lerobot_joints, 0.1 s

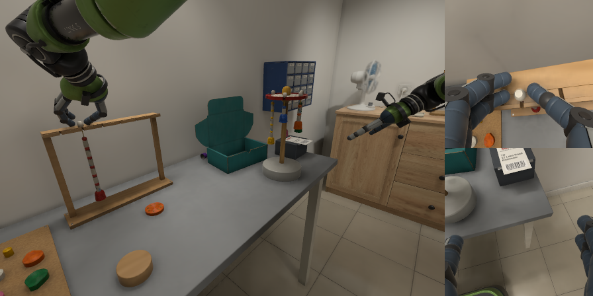R joints 73 -15 97 53 -103 13, 330 -439 168, 70 -13 -70, -19 -98 0, 126, tips 0 -75 146, 12 74 147, -12 74 147. L joints 13 40 48 41 -70 39, 823 312 291, 70 11 -70, -14 -95 -29, 18, tips 0 18 146, 12 -17 146, -12 -17 146. Torso joints 824. Base. Camera 171 430 396, 67 -66 -35, -71 -70 -4
{"right_j1.pos": 73.2, "right_j2.pos": -15.3, "right_j3.pos": 96.6, "right_j4.pos": 53.5, "right_j5.pos": -103.4, "right_j6.pos": 12.8, "right_grip.pos": 100, "right_thumb_x.pos": 0.0, "right_thumb_y.pos": -74.9, "right_thumb_z.pos": 145.6, "right_index_x.pos": 11.5, "right_index_y.pos": 73.6, "right_index_z.pos": 146.7, "right_middle_x.pos": -11.5, "right_middle_y.pos": 73.7, "right_middle_z.pos": 146.7, "left_j1.pos": 12.7, "left_j2.pos": 39.6, "left_j3.pos": 48.1, "left_j4.pos": 40.7, "left_j5.pos": -69.6, "left_j6.pos": 38.8, "left_grip.pos": 14, "left_thumb_x.pos": 0.0, "left_thumb_y.pos": 18.1, "left_thumb_z.pos": 145.7, "left_index_x.pos": 11.5, "left_index_y.pos": -16.7, "left_index_z.pos": 146.4, "left_middle_x.pos": -11.5, "left_middle_y.pos": -17.0, "left_middle_z.pos": 146.4, "t1.pos": 824.4, "forward.pos": 0.0, "left.pos": 0.0, "turn_left.pos": 0.0}

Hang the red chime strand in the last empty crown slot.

{"right_j1.pos": 73.1, "right_j2.pos": -15.3, "right_j3.pos": 96.6, "right_j4.pos": 53.5, "right_j5.pos": -103.4, "right_j6.pos": 12.9, "right_grip.pos": 100, "right_thumb_x.pos": 0.0, "right_thumb_y.pos": -74.8, "right_thumb_z.pos": 145.6, "right_index_x.pos": 11.5, "right_index_y.pos": 73.6, "right_index_z.pos": 146.8, "right_middle_x.pos": -11.5, "right_middle_y.pos": 73.6, "right_middle_z.pos": 146.8, "left_j1.pos": 12.7, "left_j2.pos": 40.0, "left_j3.pos": 47.0, "left_j4.pos": 40.8, "left_j5.pos": -69.1, "left_j6.pos": 38.3, "left_grip.pos": 15, "left_thumb_x.pos": 0.0, "left_thumb_y.pos": 18.5, "left_thumb_z.pos": 145.6, "left_index_x.pos": 11.5, "left_index_y.pos": -16.3, "left_index_z.pos": 146.4, "left_middle_x.pos": -11.5, "left_middle_y.pos": -17.1, "left_middle_z.pos": 146.4, "t1.pos": 824.4, "forward.pos": 0.0, "left.pos": -0.1, "turn_left.pos": 0.0}
